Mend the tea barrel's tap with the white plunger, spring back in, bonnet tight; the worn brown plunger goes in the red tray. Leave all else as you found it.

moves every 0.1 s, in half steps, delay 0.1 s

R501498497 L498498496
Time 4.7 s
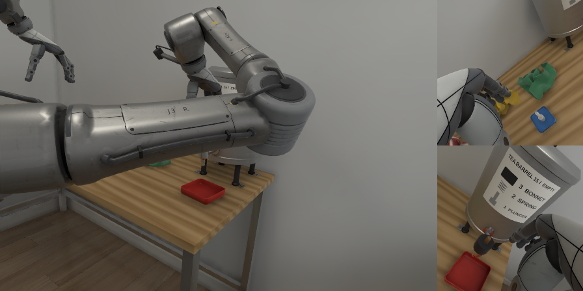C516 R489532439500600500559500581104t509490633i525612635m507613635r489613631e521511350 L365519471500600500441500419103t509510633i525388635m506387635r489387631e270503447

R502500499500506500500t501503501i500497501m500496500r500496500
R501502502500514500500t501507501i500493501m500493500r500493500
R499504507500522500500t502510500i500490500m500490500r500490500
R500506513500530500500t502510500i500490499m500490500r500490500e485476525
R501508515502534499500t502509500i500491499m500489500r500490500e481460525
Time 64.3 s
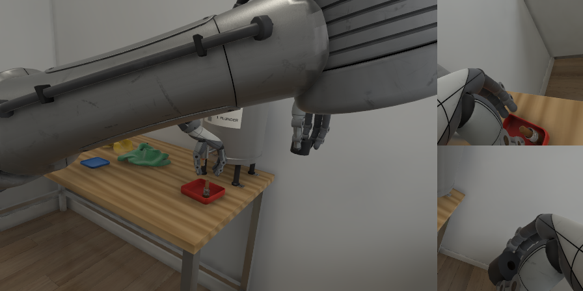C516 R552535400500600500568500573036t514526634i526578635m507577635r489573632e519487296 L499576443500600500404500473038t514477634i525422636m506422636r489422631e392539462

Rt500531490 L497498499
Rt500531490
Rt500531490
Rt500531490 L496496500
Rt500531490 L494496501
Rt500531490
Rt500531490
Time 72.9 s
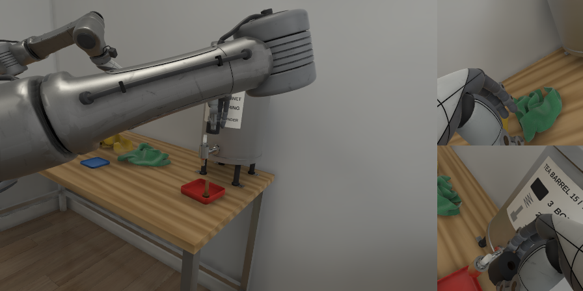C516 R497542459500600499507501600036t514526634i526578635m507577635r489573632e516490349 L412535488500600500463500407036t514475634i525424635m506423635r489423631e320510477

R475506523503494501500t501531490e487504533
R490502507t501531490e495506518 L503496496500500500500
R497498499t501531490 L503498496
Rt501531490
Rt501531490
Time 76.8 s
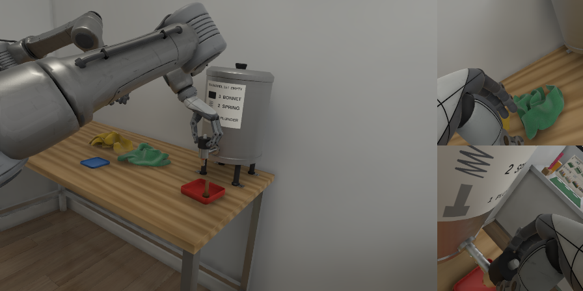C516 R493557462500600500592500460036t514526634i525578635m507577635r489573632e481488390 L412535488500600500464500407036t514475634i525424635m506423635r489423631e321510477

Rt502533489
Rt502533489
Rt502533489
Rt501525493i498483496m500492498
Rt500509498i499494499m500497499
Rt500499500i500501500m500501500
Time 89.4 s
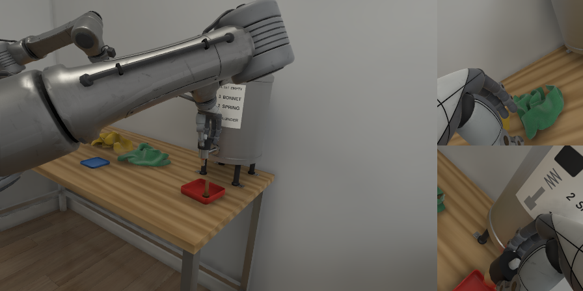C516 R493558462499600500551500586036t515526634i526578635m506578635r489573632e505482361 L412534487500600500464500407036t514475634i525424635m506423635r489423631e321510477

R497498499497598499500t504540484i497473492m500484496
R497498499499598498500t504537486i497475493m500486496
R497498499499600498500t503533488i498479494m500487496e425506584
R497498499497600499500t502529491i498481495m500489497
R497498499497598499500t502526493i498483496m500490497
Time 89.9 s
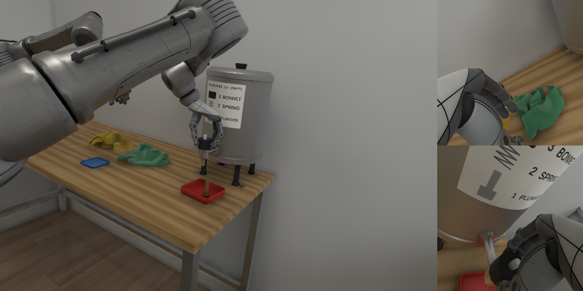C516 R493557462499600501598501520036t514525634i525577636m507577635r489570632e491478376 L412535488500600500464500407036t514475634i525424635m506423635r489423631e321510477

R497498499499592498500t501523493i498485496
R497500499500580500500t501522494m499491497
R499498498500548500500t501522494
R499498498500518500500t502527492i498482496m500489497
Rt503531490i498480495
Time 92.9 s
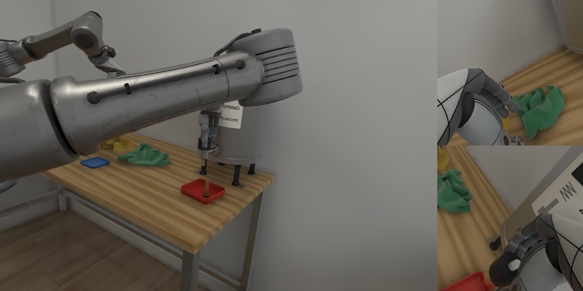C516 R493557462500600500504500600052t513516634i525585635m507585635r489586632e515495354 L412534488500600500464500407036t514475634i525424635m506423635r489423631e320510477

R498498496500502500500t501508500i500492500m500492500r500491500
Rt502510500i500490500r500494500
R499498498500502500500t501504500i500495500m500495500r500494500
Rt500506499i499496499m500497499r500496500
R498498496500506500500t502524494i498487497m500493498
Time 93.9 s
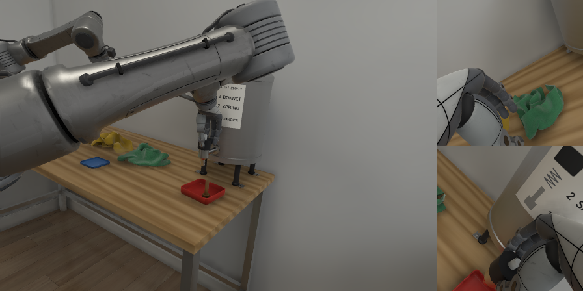C516 R493558462499600500550500586036t515526634i525578635m506578635r489573632e505481361 L412534487500600500464500407036t514475634i525424635m506423635r489423631e321510477

R497498499499600498500t504538486i497476493m500486496e425474580
R497498499499600498500t503533488i497479494m500487496
R497498499499598498500t502530490i498481495m500489497
R498498501497598499500t502527492i498483496m500490497
R498498501497598499500t501525493
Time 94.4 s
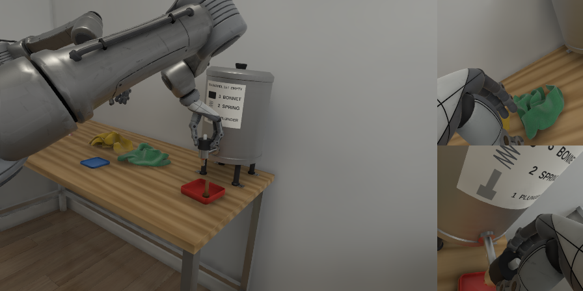C516 R493558462499600501598501520036t514525634i525578635m507578635r489571632e491478376 L412535488500600500464500407036t514475634i525424635m506423635r489423631e321510477

R499498498499594498500t501523493i498484496m500491497
R499498498499582498500t501523494i499485497
R499498498499548498500t502526492i498483496m500490497
R499498498500516500500t502531490i498480495m500488497
Rt502532489i498479494m500488496
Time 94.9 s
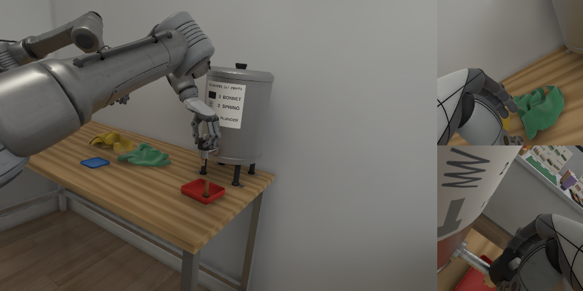C516 R493558462500600500586500449037t514525634i525578636m507578636r489571632e479488391 L412535488500600500464500407036t514475634i525424635m506423635r489423631e321510477

Rt502533489
Rt502525493i498484496m500491497
Rt500509498i499494499m500497499
R499498498500498500500t500499500i500501500m500501500
Rr500501500
R499498498500494500500t500499500r500502500
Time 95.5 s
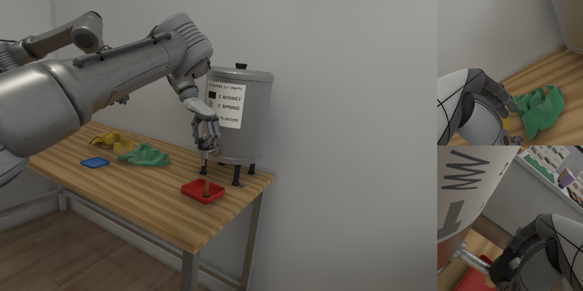C516 R493558462500600500585500448040t514524634i526580636m507579636r489571632e478489392 L412535488500600500464500407036t514475634i525424635m506423635r489423631e321510477

R500498496500470500500i499500500m500501500
R500498496501442502500t500497500i500502500m500502500r500504500e524464467
R500498496501420502500t499493500i500506500m500506500r500508500
R500496496500408500500i500506499m500506499r500511500
R500496496500404500500t499496500i499503500m500503500r500509500
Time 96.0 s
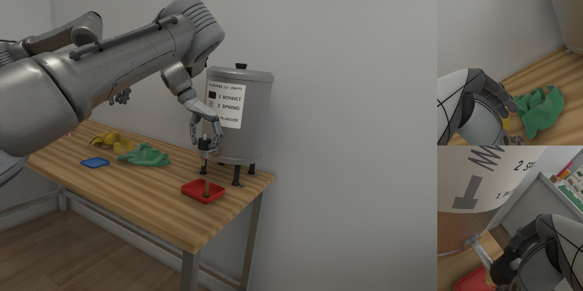C516 R493558463500600499600500503051t513518634i525585636m507585636r489580632e486479381 L412534488500600500464500407036t514475634i525424635m506423635r489423631e321510477

R502498495501402502500t500499500i499500500
R502498495501400502500m500499500
R502498495501402502500i500499500
R502498495502402504500
R503498496502402504500e570556438
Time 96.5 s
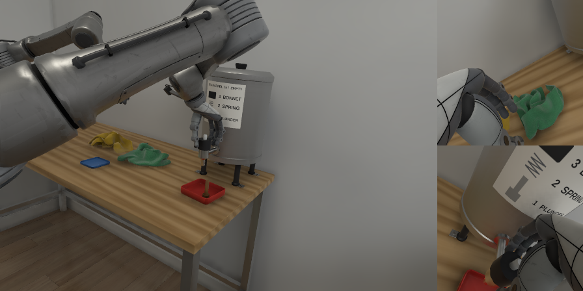C516 R493558462501600498565501576053t513517634i525585636m507585635r489585632e500479366 L412534488500600500464500407036t514475634i525424635m506423635r489423631e321510477

R505498497504408503500
R505498497504420503500
R505500497504452503500
R504500498
R499498498501498502500
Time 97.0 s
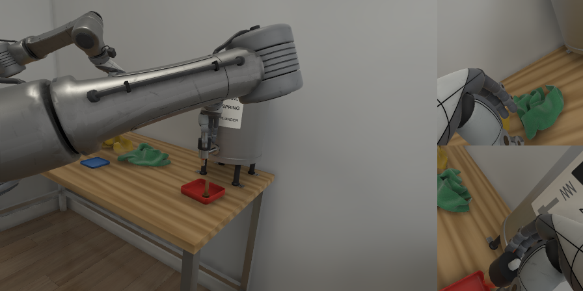C516 R494558462501600500504500600052t513517634i525585636m507585635r489585632e514494354 L412535488500600500464500407036t514475634i525424635m506423635r489423631e320510477

hold
hold
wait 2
Rt501503500i500496500m500496500r500496500
R498498496500502500500t501507500i500493500m500493500r500493500
Rt502510500i500490500m500490500r500490500
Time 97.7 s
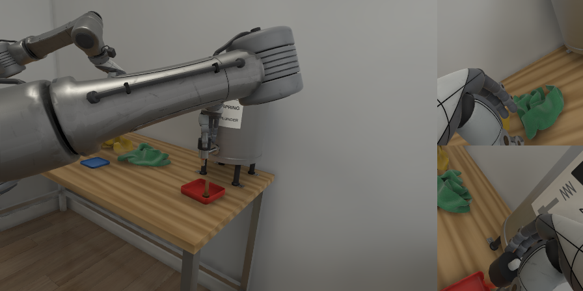C516 R493558462500600500504500600051t513517634i525584636m507584635r489584632e515494354 L412535488500600500464500407036t514475634i525424635m506423635r489423631e321510477

R499498498500502500500t501509500i500494500m500495500r500494500
Rt500499500i500498500m500499500r500495500
R500500496500506500500t501516496i499490497m500495498
R498500496500530500500t503533489i498481494m499490496
R498498496500558500500t505544482i498474491m499486495
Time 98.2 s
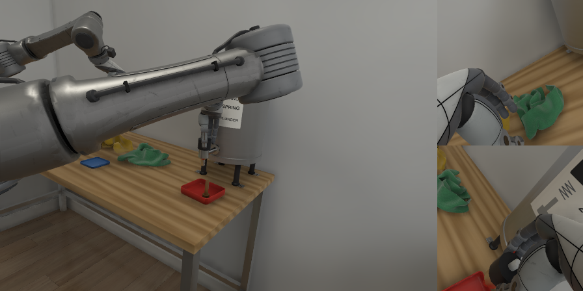C516 R493558462500600500507500600039t514523634i525578636m507578636r489573632e515493354 L412535488500600500464500407036t514475634i525424635m506423635r489423631e321510477

R496498497500580500500t505542483
R497498499499592498500t505542482i497472491m500485495r500498500e432436561
R497498499499598498500t504542483
R497498499499600498500t504540484i497473492
R498498501497600499500t504538486i498475493m500486496
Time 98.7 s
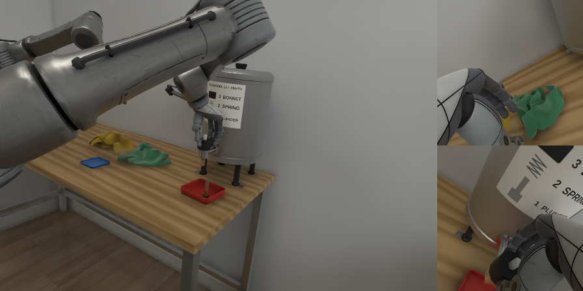C516 R493558462499600501578500562036t515526634i525578635m506578635r489571632e497477368 L412535488500600500464500407036t514475634i525424635m506423635r489423631e321510477

R497498499497600499500t503534488i498477494m500487497
R497498499499598498500t502531489i497480494m500489497
R500498500499596498500t502528491i497482495m499490497
R499498498499592498500t502525493i498483496m499491497
R499498498499582498500t501524493i499484496
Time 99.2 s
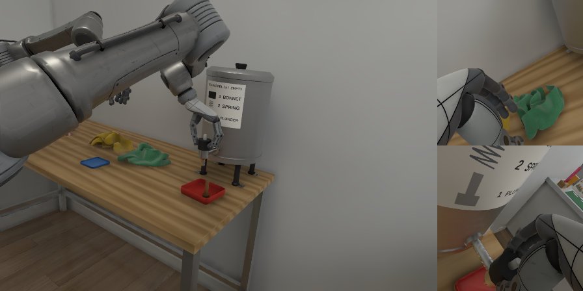C516 R493558462500600500599501484037t514525634i525577635m507578635r489571632e484481384 L412535488500600500464500407036t514475634i525424635m506423635r489423631e321510477

R497498499498550501500t502526493i499483496
Rt502528492i498482495m500490497
R498498496500502500500t502531490i498480494
Rt502532489i497479494m500489496
Rt502524493i498484496m500492497
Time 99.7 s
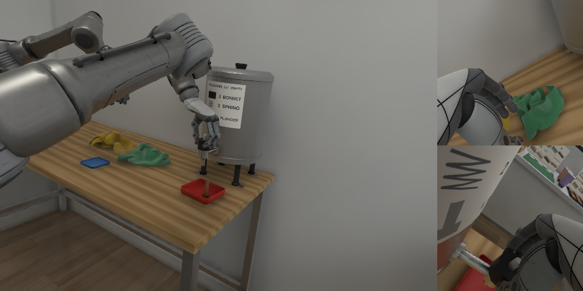C516 R493558462500600500585500447036t514525634i525577635m506578635r489571632e478488392 L412534488500600500464500407036t514475634i525424635m506423635r489423631e321510477

Rt500508498i499495499m500497499
R499498498500498500500t500499500i501500500m500500501
Ri501500500m500501500r500501500
R498498496500494500500t500499500i500501500r500502500
R500498496501470502500t500499500m500501499e510480484
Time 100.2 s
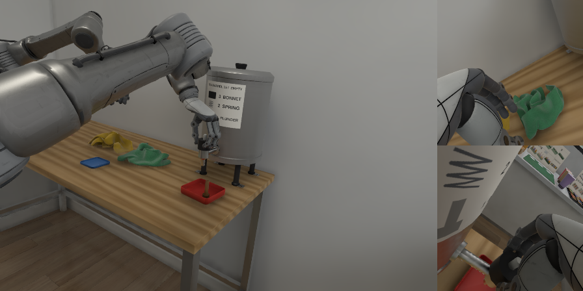C516 R493558463500600499585499448040t514523634i526580636m506579636r489571632e478488392 L412534488500600500464500407036t514475634i525424635m506423635r489423631e321510477

R501498497501442502500t500497500i499502500m500502500r500504500
R500498496502420499500t499493500i500505500m500506500r500508500
R499496494502408499500i500506500m500507500r500511500
R502496495501404502500i500503500m500504500r500509500
R502498495501402502500t500499500i499500500m500499500
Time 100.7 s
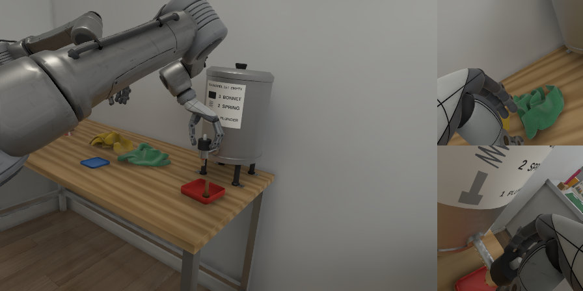C516 R493558462501600500599500512053t513517634i525586636m506586635r489582632e489477377 L412534488500600500464500407036t514475634i525424635m506423635r489423631e321510477

R502500495501402502500
R503498496501402502500i500499500e569516430
R503498496501402502500
R503498496501402502500
R505498496502408504500
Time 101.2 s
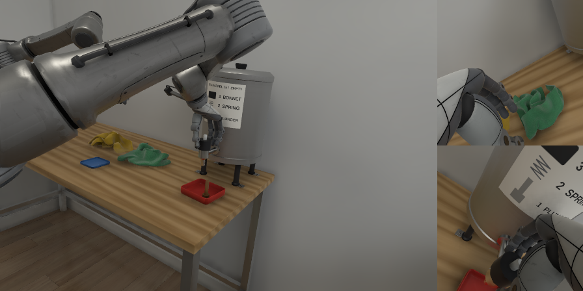C516 R493558462501600498549501587052t513517634i525585636m506585635r489585632e507483359 L412534488500600500464500407036t514475634i525424635m506423635r489423631e320510477

R507498497504420503500
R505500497504452503500
R504500498
R501498497501498502500
R499498498
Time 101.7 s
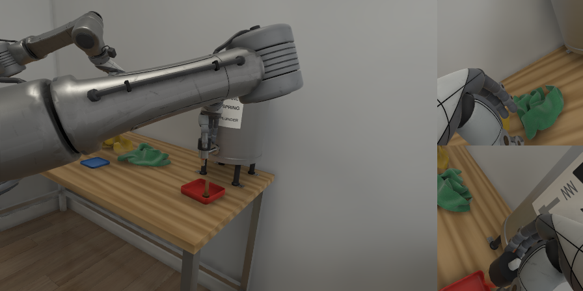C516 R494558462501600500504500600052t513517634i525585636m506585635r489585632e515494354 L412535488500600500464500407036t514475634i525424635m506423635r489423631e320510477

hold
hold
hold
Rt501503501i500496500m500496500r500496500
R498498496500502500500t501507501i500492500m500493500r500493500
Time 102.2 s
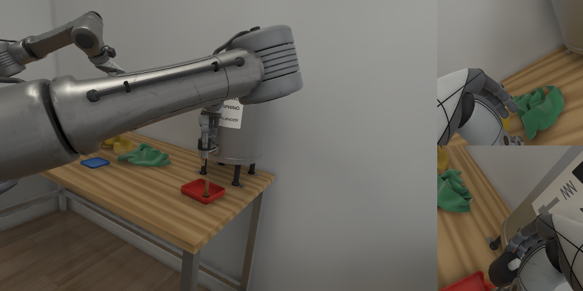C516 R494558462500600500504500600051t513517634i525584636m506584635r489584632e515494354 L412535488500600500464500407036t514475634i525424635m506423635r489423631e320510477

Rt502510500i500490500m500490500r500490500
R498498496500502500500t501505500i500494500m500495500r500494500
R498498496500502500500t500501499i500498499m500499499r500494500
R498498496500506500500t501517496i499489497m500495498
R498500496500530500500t503534489i498480494m500490496
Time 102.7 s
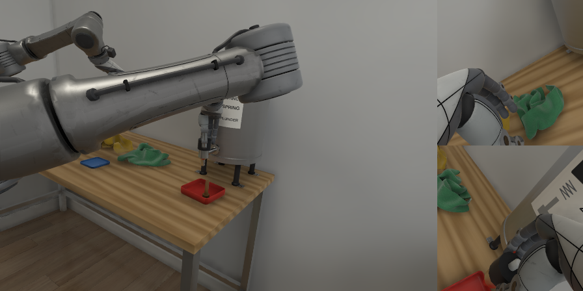C516 R493558462500600500506500600040t514522634i525578636m506578635r489574632e515493354 L412535488500600500464500407036t514475634i525424635m506423635r489423631e320510477

R496498497500558500500t505545481i497473491m500486495
R496498497500580500500t505543482e444432544
R495498498499592498500t505543482i497472491m500485495r500499500
R496498500499598498500t505542483
R497498499499600498500t504540484i497473492m500485496
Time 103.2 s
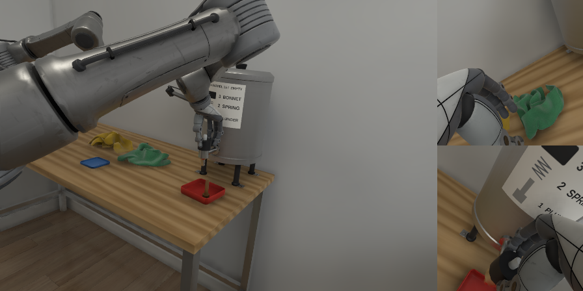C516 R493558462499600500572500569036t515526634i526578635m507578635r489572632e500478365 L412534488500600500464500407036t514475634i525424635m506423635r489423631e321510477

R497498499499598498500t504537486i497476493m500487496
R498498501499598498500t503532489i497479494m499488497e427508583
R498498501497600499500t502529491i497481495m499489497
R498498501497598499500t502527492m500490497
R499498498499592498500t502525493i498482496
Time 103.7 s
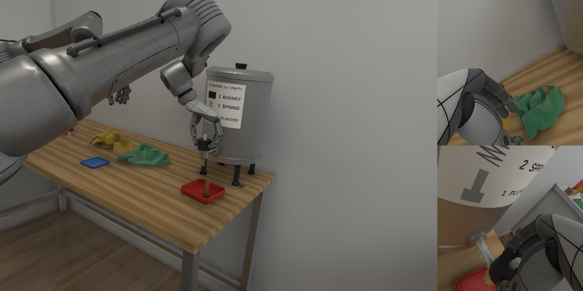C516 R493558462499600500600501492036t514525634i525578635m506578635r489571632e486478381 L412535488500600500464500407036t514475634i525424635m506423635r489423631e321510477

R499498498499580498500t502524493i498483496m500491497
R497498499500548500500t502527492i498482495
R499498498500518500500t502529491m500490497
R498498496t503531490i498479494m500489497
Rt503533489
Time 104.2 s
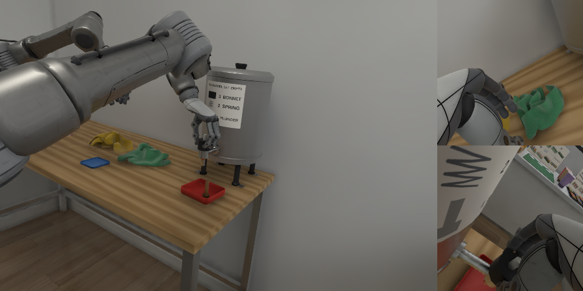C516 R493558462500600500585500447036t514525634i526577636m506578635r489571632e477488392 L412534488500600500464500407036t514475634i525424635m506423635r489423631e321510477

Rt502525493i498484496m500491498
Rt500509498i499494499m500497499
R499498498500498500500t500499500i499500500m500500499
Ri500501500m500501500r500501500
R498498496501494502500t500499500r500502500
R500498496501472502500t500499500i500500499m500501500
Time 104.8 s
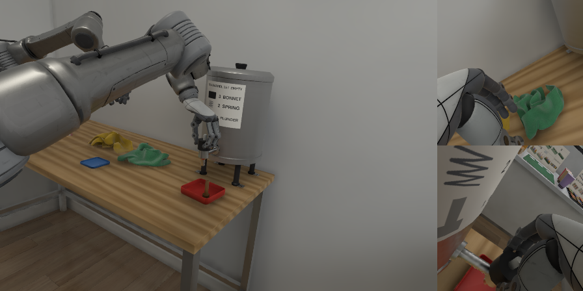C516 R493558463500600499586499448040t514523634i526580636m506580636r489572632e477488392 L412535488500600500464500407036t514475634i525424635m506423635r489423631e320510477

R500498496500446500500t500497500i500502500m500502500r500504500
R500498496502426499500t499493500i499505500m500506500r500508500
R500496496503416501500i499506500r500511500
R502496495501412502500i499503500r500509500e548470442
R502496495500410500500t500499500i500500499m500500499
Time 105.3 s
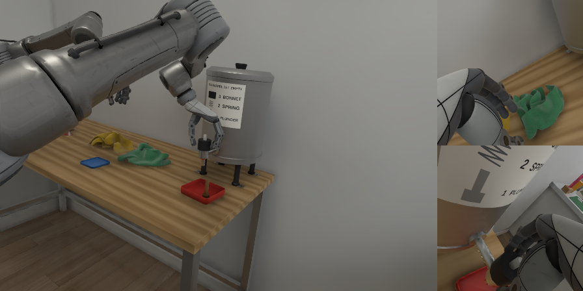C516 R493558462500600500600500507053t513517634i525586636m506586636r489582632e485479382 L412535488500600500464500407036t514475634i525424635m506423635r489423631e320510477

R502498495500410500500i500498500m500499500
R503498496501412502500i500499500m500499500
R503498496501416502500
R505498496503426501500
R505498496503456501500
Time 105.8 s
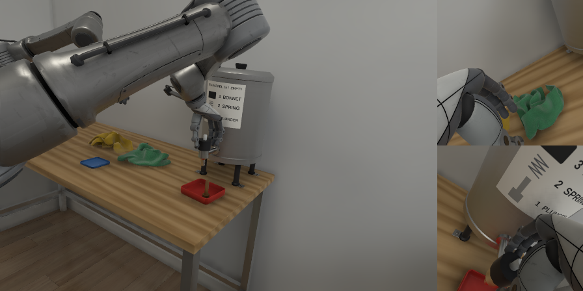C516 R493558462501600499563500578052t513517634i525585635m506585635r489585632e500478365 L412535488500600500464500407036t514475634i525424635m506423635r489423631e320510477

hold
R499498498501498502500
hold
R501500497
hold
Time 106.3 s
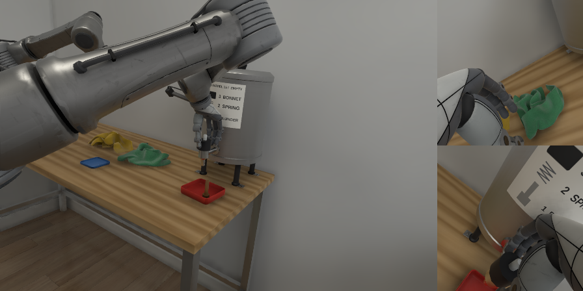C516 R493558462501600500552500585052t513517634i525585635m506585635r489585632e505481360 L412535488500600500464500407036t514475634i525424635m506423635r489423631e320510477

hold
Rt501503500i500497500m500496500r500496500
R499498498500502500500t501507500i500493500m500493500r500493500
Rt502510500i500490500m500490500r500490500
R500498496500502500500t502511500i500489500m500490500r500489500
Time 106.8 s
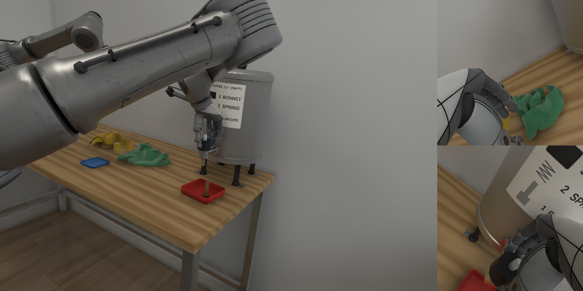C516 R493558462500600500553500585040t514522634i525579636m506579636r489579632e505481361 L412535488500600500464500407036t514475634i525424635m506423635r489423631e320510477

R500498496t500499500i500499500m500499500r500495500
R500500496500506500500t501516496i499491497m500495497
R498500496500532500500t503533489i498482494m500490495e474486525
R498500496500560500500t505544483i497475492m500486495
R497498499500580500500t504542483
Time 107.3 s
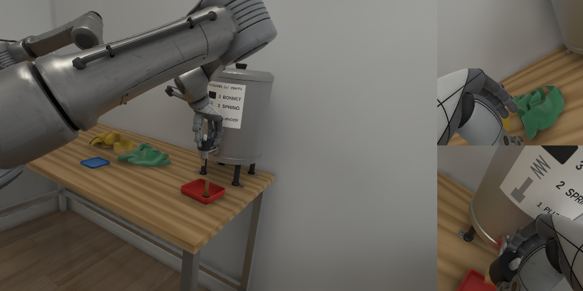C516 R493558462500600500566500575037t514525634i525578635m507578635r489573632e503479363 L412534487500600500464500407036t514475634i525424635m506423635r489423631e320510477

R497498499500594500500t505543482i497473491m499484495r500498500
R499498498499600498500t505542482e428506581
R499498498499600498500t505542482i498472491
R499498498499594498500t505542482
R499498498500582500500t505542482
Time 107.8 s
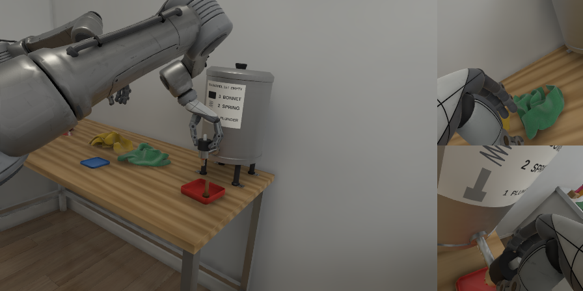C516 R493558462500600500600500497036t515526634i526577635m506578635r489572632e486478380 L412535488500600500464500407036t514475634i525424635m506423635r489423631e321510477

R499498498500550500500t505542482
R499498498499520498500t505542482
Rt505542482
R500498496500502500500t505541482
Rt503532489i495480494m500487496
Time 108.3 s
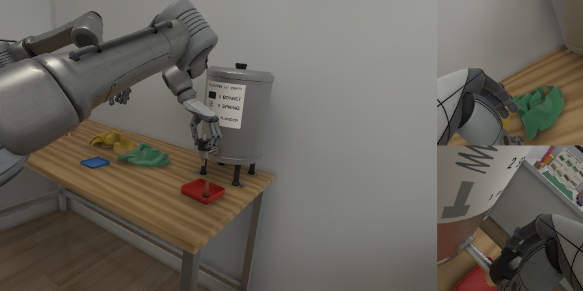C516 R493558463500600500594500467035t515526634i528577635m506578635r489572632e480483388 L412535488500600500464500407036t514475634i525424635m506423635r489423631e321510477

Rt501511498i498493499m500495499
R500496496t500499500i500501500m500501500
Rr500501500
R500496496500500500500i500501500m500501500r500502500
Rt500500499
R501492497t500498500i500502500m500503500r500504500
R501474497t499493500i499506500m500506500r500508500
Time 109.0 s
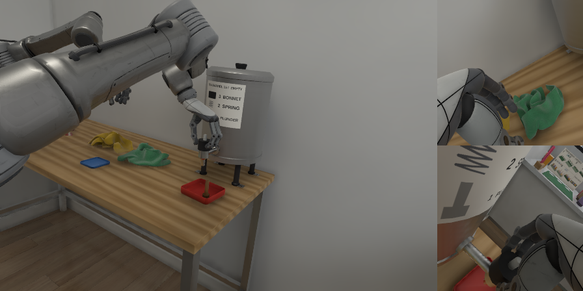C516 R493558462500600500594500467040t514523633i529579636m506580636r489573632e480483388 L412535488500600500464500407036t514475634i525424635m506423635r489423631e320510477

R500452496t498490500i497509500m500509500r500513500
R501436488500496500500t498490500i497510500m500510500r500514500
R505434482500490500500t498491500i498510500m501510500r500512499
R507452468500480500500i499507500r500508499
R511472457501472502500i499503500m500503500
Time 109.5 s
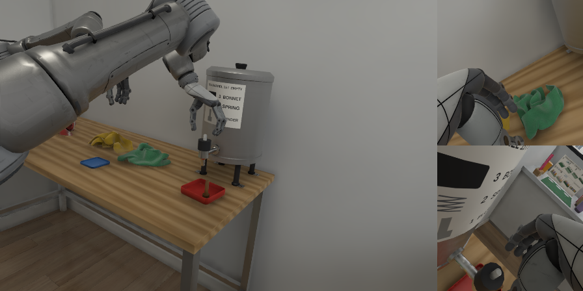C516 R494544459501600500597499475069t512510634i526594636m507595636r489593631e482474381 L412535488500600500464500407036t514475634i525424635m506423635r489423631e321510477

R513482452501468502500i499500500m500499500
R512484450500466500500e534468440
R512484450500466500500
R510484451498466501500
R510484451498468501500
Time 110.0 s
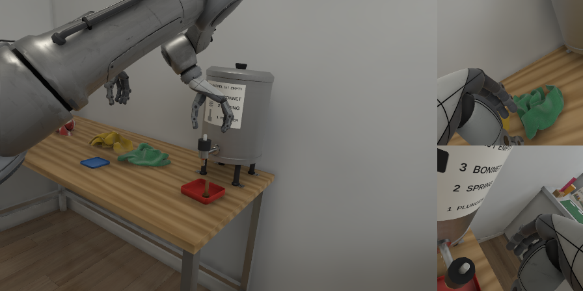C516 R497540448500600500600500504070t512508634i525594636m507594636r489594631e490466366 L412535488500600500464500407036t514475634i525424635m506423635r489423631e321510477

R511486453500470500500
R509488463500476500500
R505490473500484500500
R502494486500492500500
hold
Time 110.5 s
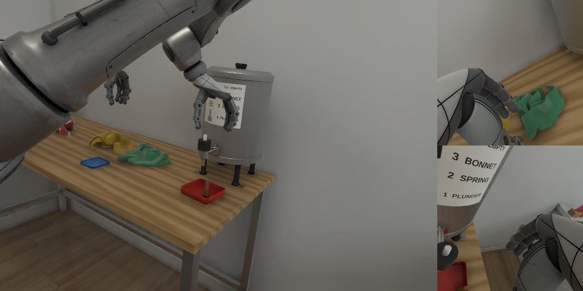C516 R499537438501600500597499526070t512508634i525594636m507594636r489594631e498463351 L412534487500600500464500407036t514475634i525424635m506423635r489423631e320510477

hold
hold
hold
hold
hold
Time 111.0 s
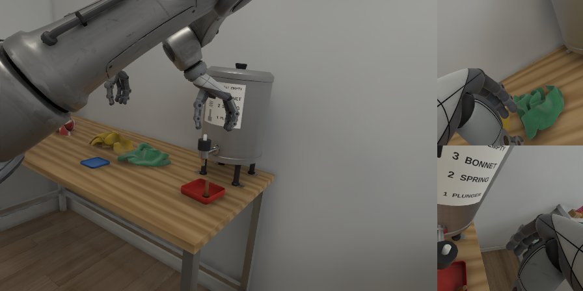C516 R499537438501600500596499526070t512508634i525594636m507594636r489594631e498463350 L412535488500600500464500407036t514475634i525424635m506423635r489423631e321510477

hold
hold
hold
hold
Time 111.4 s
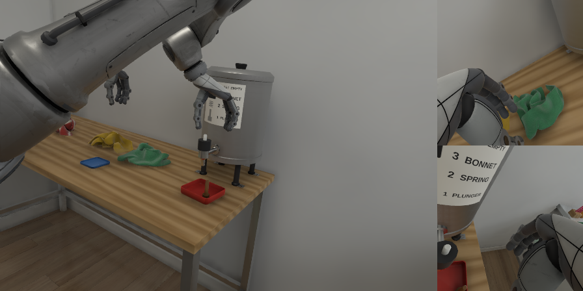C516 R499537438501600500596499526070t512508634i525594636m507594636r489594631e498463350 L412535488500600500464500407036t514475634i525424635m506423635r489423631e321510477

hold
hold
hold
hold
R501498497
done
